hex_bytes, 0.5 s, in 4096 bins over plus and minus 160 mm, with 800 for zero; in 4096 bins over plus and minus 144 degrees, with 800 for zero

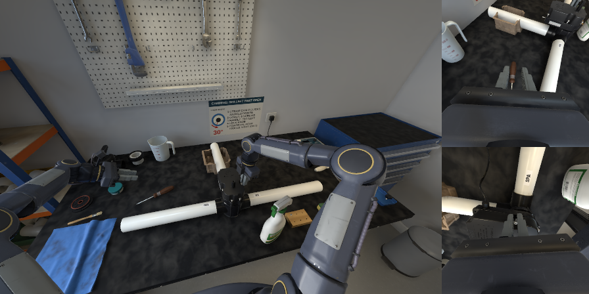R 109 572 481, -7 100 -1, 45 2 -89, 8. L -402 536 487, 69 57 44, 54 0 -84, 26. Base. Camera 743, 0 61 80, 100 0 0

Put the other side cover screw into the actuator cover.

7F7801880800800800F49800800800800800800C2A800800800
